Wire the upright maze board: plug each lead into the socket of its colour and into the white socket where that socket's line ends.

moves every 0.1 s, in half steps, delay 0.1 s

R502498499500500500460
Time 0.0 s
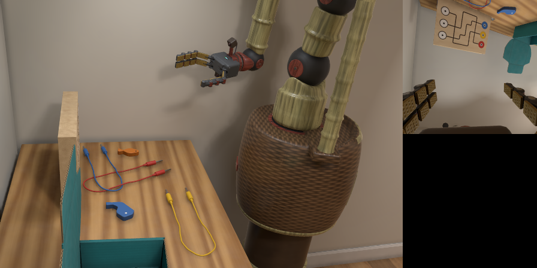C526 R500601559421507439561519423132e571495582

R490506497509498498460
R471518491525496497460
R455528486537494493500
R448534483539494486500
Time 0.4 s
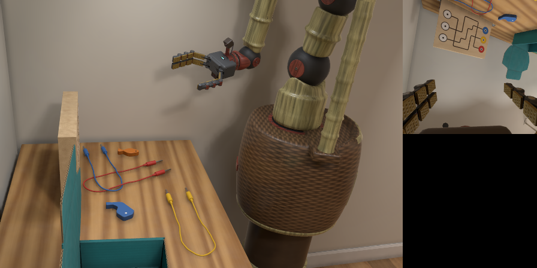C526 R496604558422514439563526427131e571494580

R445538483540494483460
R445538483539492482460
R444538484539492482460
R444536484539490482460
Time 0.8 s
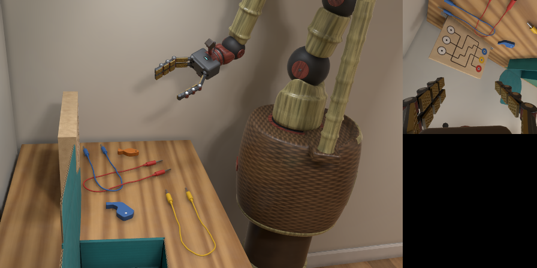C526 R485612555429539441570537439100e570490572

R444536484537488483460
R445536486536488481460
R445538493536486481460
R445538503535486480465
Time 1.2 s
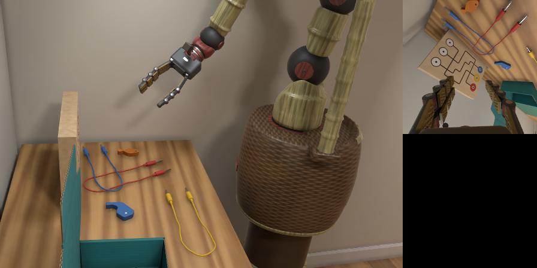C526 R473620552440561448580541456063e566489567

R445540513535484480500
R447540519533484481500
R447540522533480484500
R447538522531478488500
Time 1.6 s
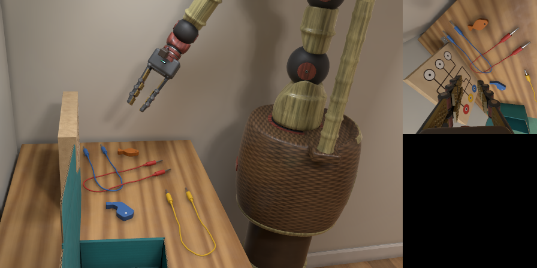C526 R462629554456579458590537476032e554489566

R448538523532476489500
R451538524532478494500
R451538521535480497500
R451540521538480497500
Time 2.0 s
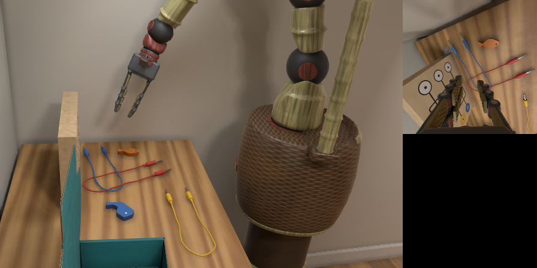C526 R451638559468590471594534499032e539492566

R451542521538480494500
R452544523537480493500
R454548521536480491500
R458550521536480491500
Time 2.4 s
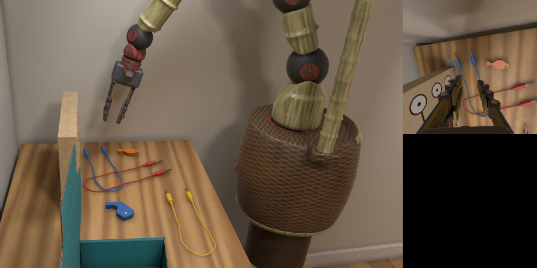C526 R440647563475596491594527520032e526497563

R469556518536480488500
R476560515535480487500
R488556511534480485500
R498544507533478484500
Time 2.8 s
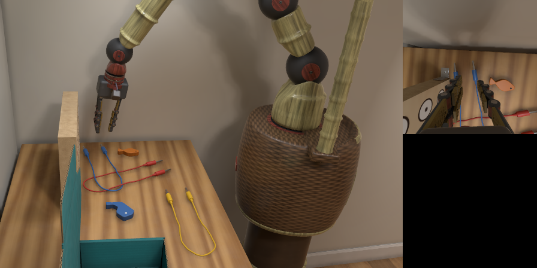C526 R433659566483598511591512539032e513507558

R505524506525484489500
R506508505514492495500
hold
hold
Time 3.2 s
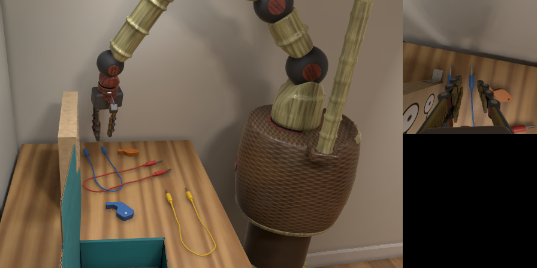C526 R433664566488597523588500548032e507514553

hold
hold
hold
R506496501
hold
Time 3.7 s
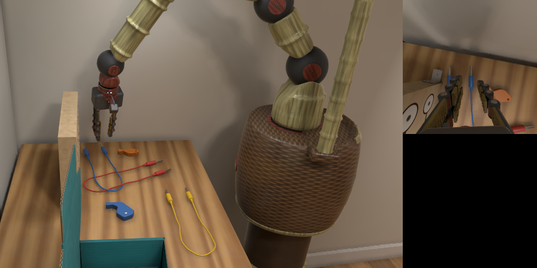C526 R433664566488596523588500548032e507514553

hold
R502496503
hold
hold
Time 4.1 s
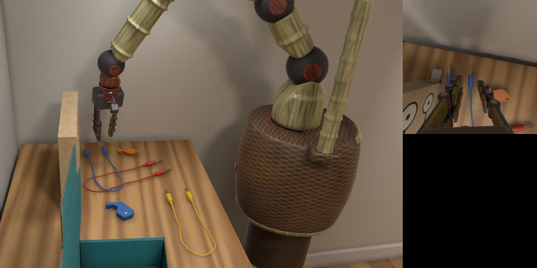C526 R433664566488596523588500548032e508514553

R504506499
R506518498
R508536497497502500500
R505546496498504501500
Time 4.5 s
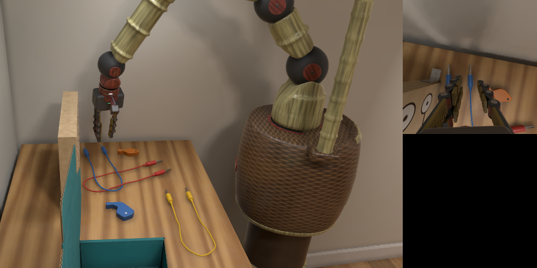C526 R434666566488597523588500548032e507515553

R506548498500504500500
R506540498500502500500
R504530499
R504526499
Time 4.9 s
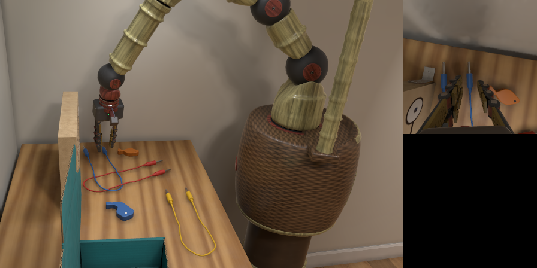C526 R434675565489597523589499546032e503521552

R503518500
R501510502
hold
hold
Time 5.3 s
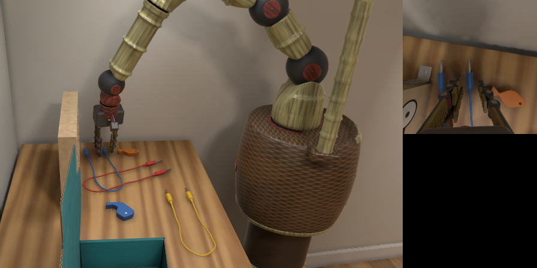C526 R434679565488597523589500546032e501524552

R502504503500500500468
hold
hold
hold
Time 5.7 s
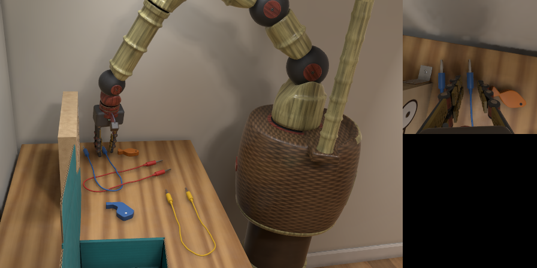C526 R434679565488597522589501546032e501524552

hold
hold
R508502504
hold
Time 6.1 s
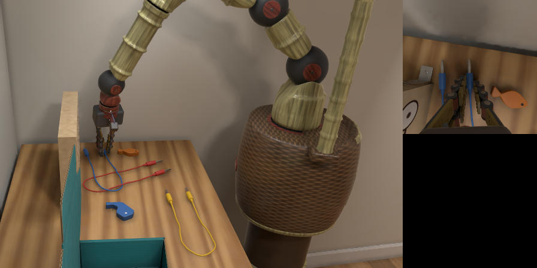C526 R434679565488597522589501546015e501524552

hold
hold
R507488502
R507466502
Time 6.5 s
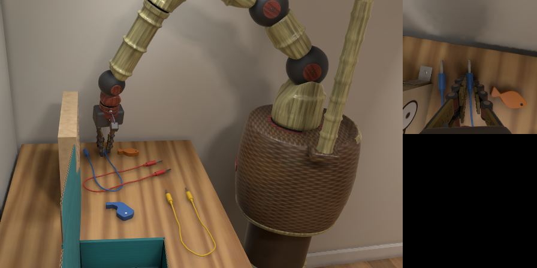C526 R434679565488597522589501546014e501524552

R508434501502498499500
R520408503500492497500
R539400506502486496500
R558402507502484496500
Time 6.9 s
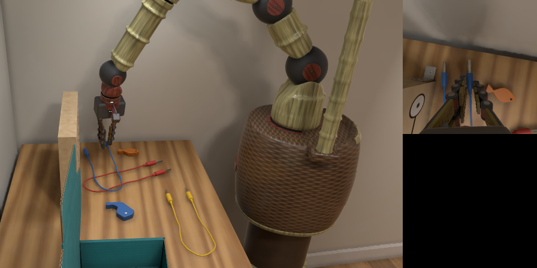C526 R436669565488597523588500548014e507516552

R576414509502486496500
R587424511501486494500
R593434511502484493500
R597438511502484493500
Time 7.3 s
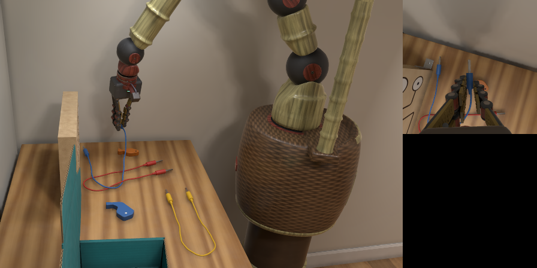C526 R449651567487597522582498557014e522500553

R600440511502484493500
R601440513502486493500
R601440510502486493500
R602442504502486496500
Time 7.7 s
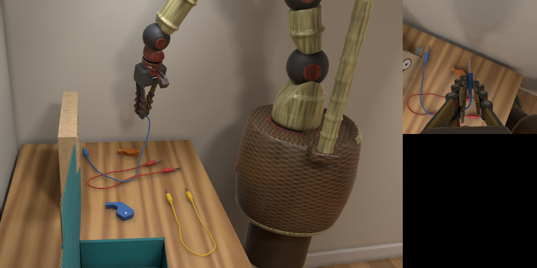C526 R468639569488597523575494566014e540488554

R600446491496484495500
R598454471486482495500
R590466447478480497500
R575482423472480498500
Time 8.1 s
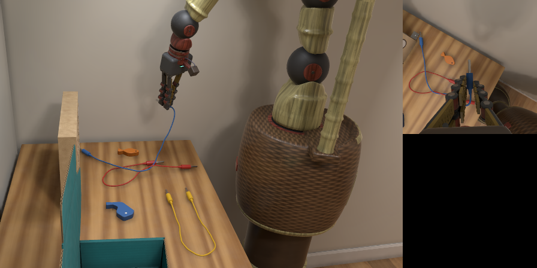C526 R488629567487597519567495574014e562479555

R560496406470480500500
R542506395470480500500
R534512391468478501500
R532516388468478501500
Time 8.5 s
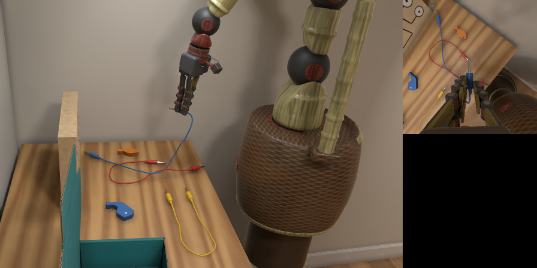C526 R501627549486599499556509582014e574476554

R530514389468480504500
R533514389469480505500
R530512396469480508500
R527510408469480508500
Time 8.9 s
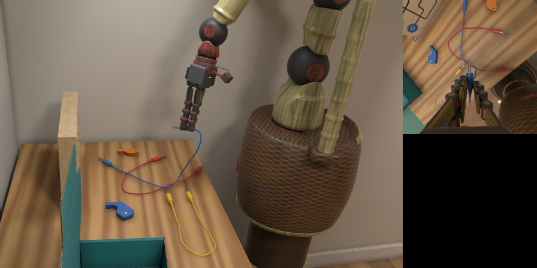C526 R507631527486597478544526586014e574477552

R520506429469480508500
R514502448470480507500
R508500470478484507500
R503498488486492505500
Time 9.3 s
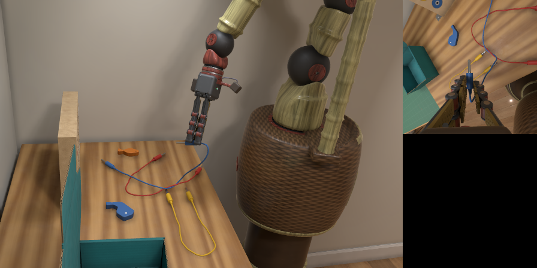C526 R511634511486590458531544584014e576483552

hold
hold
R503498500
hold
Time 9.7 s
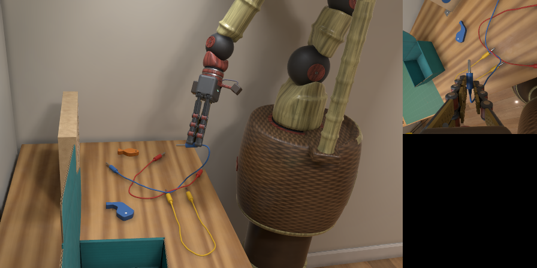C526 R511634510485587452527550582014e577485552

hold
R498496501
R479496495497498512500
R453496490495498524500
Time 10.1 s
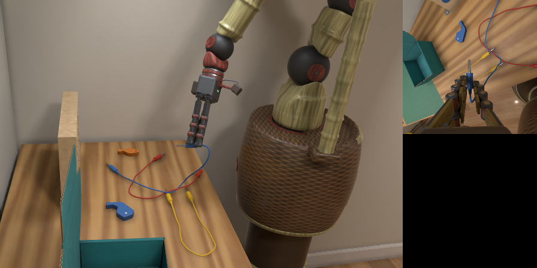C526 R511634509485587452527550582014e577485552

R427496484492500533500
R406496480493500538500
R391502480494500536500
R385510485495500534500
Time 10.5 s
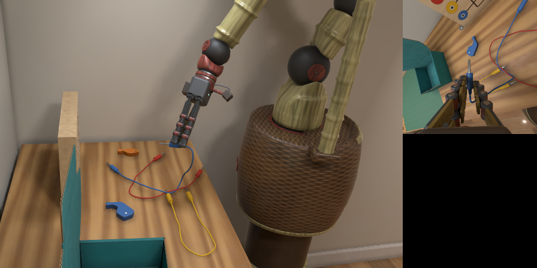C526 R498634506470580448516558580014e578493553

R392522492495492521500
R404534501496482505500
R415546510496476495500
R423560517495474494500
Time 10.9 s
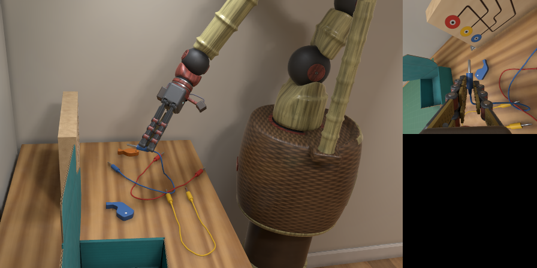C526 R476639503463574444502561579014e564504551

R431570518495474496500
R438574511495476496500
R442574498495476496500
R450564482494474495500
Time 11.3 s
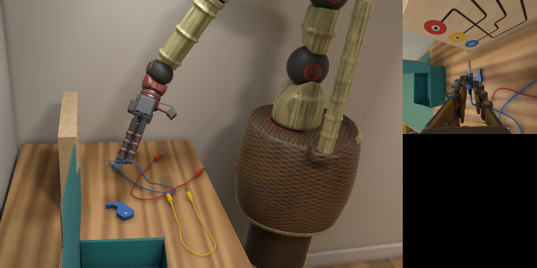C526 R461653505478573435491564576014e538517553

R459554471492474496500
R472536468494484499500
R484522475498494501500
R495506486
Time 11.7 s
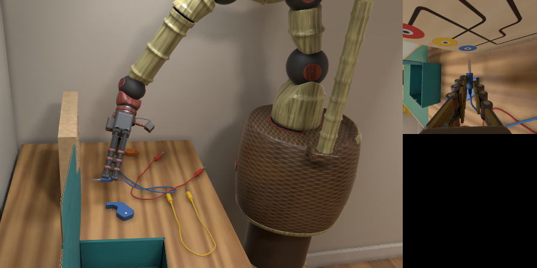C526 R452665500492571430481568571014e521531552

Re523540498
Re526538501
Re526538501
Re526538501
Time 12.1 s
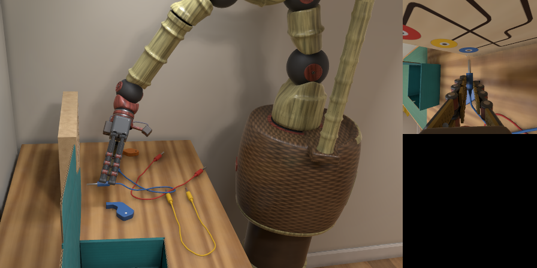C526 R451666498492571430481568571014e520533551

Re526536501
hold
hold
R497496500
R493496498
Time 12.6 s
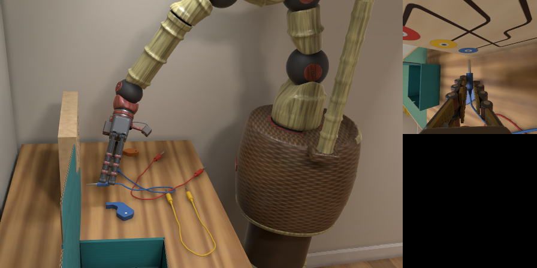C526 R451666498492571430481568571014e520533551

R488496497498500501500
R485496496500502503500
R483494497
R485494496
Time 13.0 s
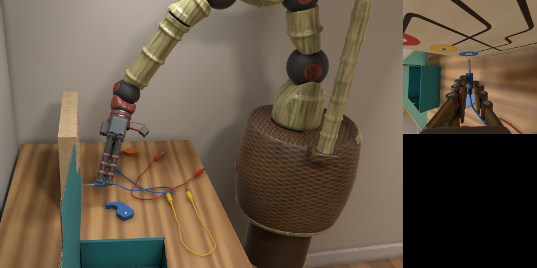C526 R448666498491571430481568571014e518534551

R485496496498500501500
R483496497
R482496499
R480494497
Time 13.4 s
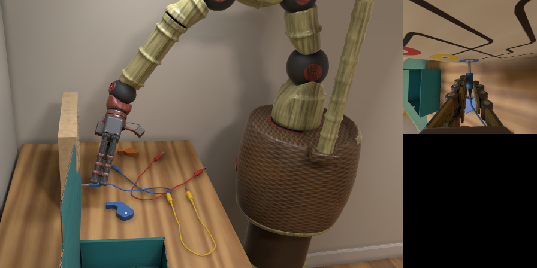C526 R445666496491570430480568571014e517535550

R479496495500502503500
R474494495501504504500
R471494494
R466492495
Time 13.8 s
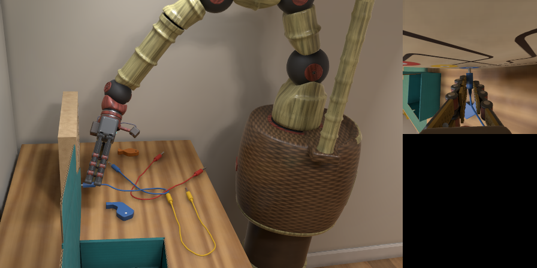C526 R441666496490570430480568571014e515537550

R464494494498504504500
R469494495
R478494497
R478492497
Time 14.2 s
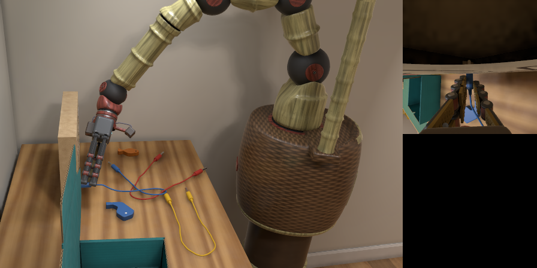C526 R438666495491570429481569570014e513538549

hold
hold
R487492499501504504500
R494492502501502504500
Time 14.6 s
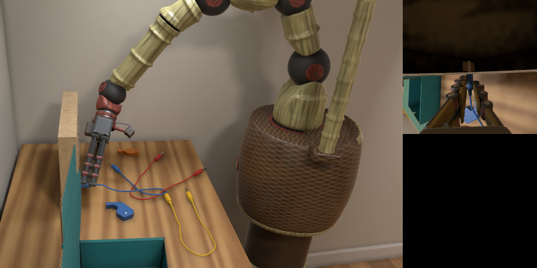C526 R438666495491570429481569570014e512539549

R502494503
R508494504500502503500
hold
R508494504500500500500
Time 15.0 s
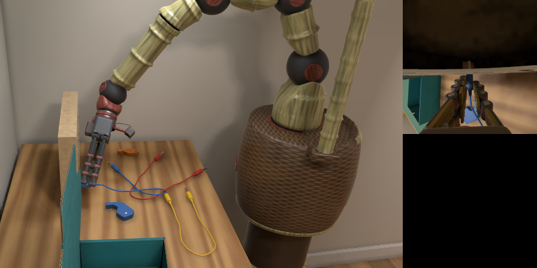C526 R438666495490570429480568570014e513538549

hold
hold
R508494504500500500514
hold
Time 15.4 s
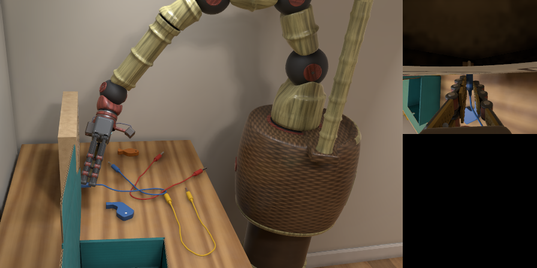C526 R438666495490570429481568571014e514537549

hold
hold
hold
hold
hold
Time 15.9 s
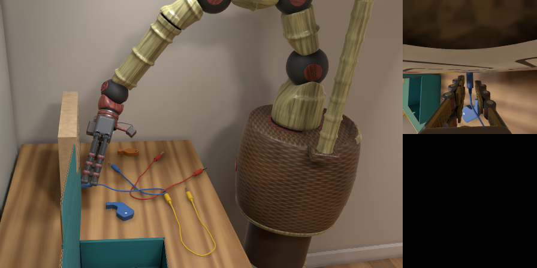C526 R439666495490570429481568571026e514537550

hold
R502494503
R507482517
R512468531
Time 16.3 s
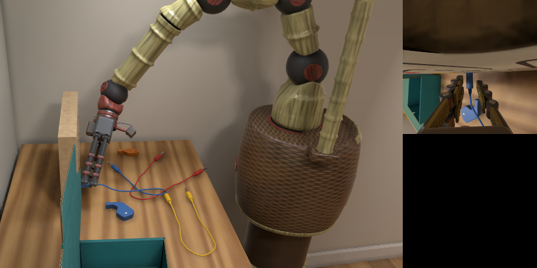C526 R439666495490570429481568571028e514537550

R514462539
R514462539502500499504
R513466538510508493500
R511464539519518489500
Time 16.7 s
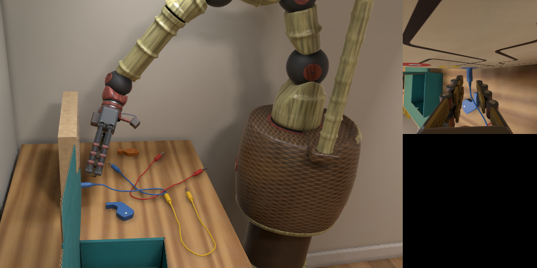C526 R441660502490570430481568571028e517532553

R512466541525522487500
R512468543525524487500
R511472546525524487500
R511476549525524487500
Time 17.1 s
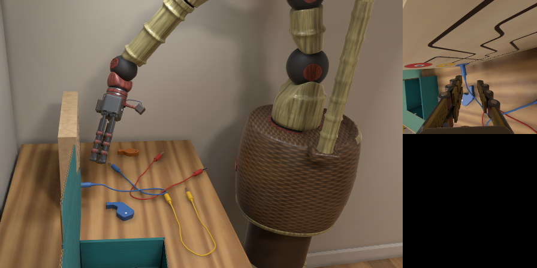C526 R443654510487581442496558581032e524521553

R509478550523526488500
R511484552523528488500
R512490551525528489500
R513494552524526492500
